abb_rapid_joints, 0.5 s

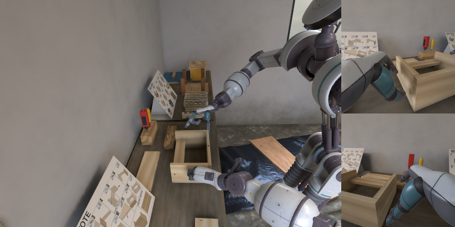R joints 40 71 -62 124 -6 -25 108, 572 -198 938, 28 56 -78, 95 -2 32, 84, tips 21 -13 152, 22 128 154, 9 55 93. L joints 13 57 -30 122 20 -25 67, 563 178 910, 26 -57 -78, -94 1 -33, 41, tips 21 -15 153, 21 -100 155, 9 -54 93. Torso joints 545. Base. Camera 536 945 1704, 14 -86 -49, -99 -11 -9
T_ROB_R: MoveAbsJ [40.0,70.8,-62.0,123.7,-6.2,-24.5,107.9], vmax, fine, tool0;
T_ROB_R: g_MoveTo 84.1;
T_ROB_R: Set_thumb [21.5,-13.4,152.0];
T_ROB_R: Set_index [21.9,127.5,153.5];
T_ROB_R: Set_middle [8.7,54.7,93.1];
T_ROB_L: MoveAbsJ [13.1,56.9,-30.4,122.1,20.0,-24.7,66.6], vmax, fine, tool0;
T_ROB_L: g_MoveTo 41.2;
T_ROB_L: Set_thumb [21.5,-15.4,153.4];
T_ROB_L: Set_index [21.4,-99.8,154.8];
T_ROB_L: Set_middle [8.8,-54.4,92.9];
Set_torso [545.4];
Set_base [0.0,0.0,0.0];

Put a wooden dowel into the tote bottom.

T_ROB_R: MoveAbsJ [44.2,72.5,-61.8,122.9,0.9,-36.6,107.7], vmax, fine, tool0;
T_ROB_R: g_MoveTo 60.0;
T_ROB_R: Set_thumb [21.6,2.2,153.7];
T_ROB_R: Set_index [22.0,108.1,154.8];
T_ROB_R: Set_middle [8.7,54.8,92.6];
T_ROB_L: MoveAbsJ [13.2,57.0,-30.3,122.2,20.0,-24.8,66.6], vmax, fine, tool0;
T_ROB_L: g_MoveTo 40.9;
T_ROB_L: Set_thumb [21.8,-16.1,153.8];
T_ROB_L: Set_index [21.4,-100.0,154.9];
T_ROB_L: Set_middle [8.8,-54.4,93.3];
Set_torso [544.5];
